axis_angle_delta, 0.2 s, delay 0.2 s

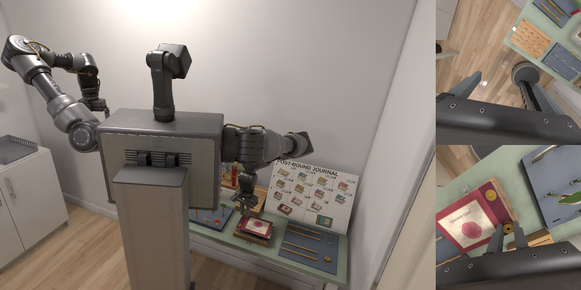R 368 -289 874, 0 0 -100, 56 83 0, 21. L 425 436 1291, 0 0 -100, 0 -100 0, 110. Base. Camera -719 -216 1797, 89 6 -45, 8 -100 3

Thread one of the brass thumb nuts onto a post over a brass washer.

right position: -0.1 -0.1 -0.2; rotation: 0.00 0.00 -1.00 30.0; gripper: 1.2
left position: 0.0 -0.1 0.0
base: 0.0 0.0 0.0
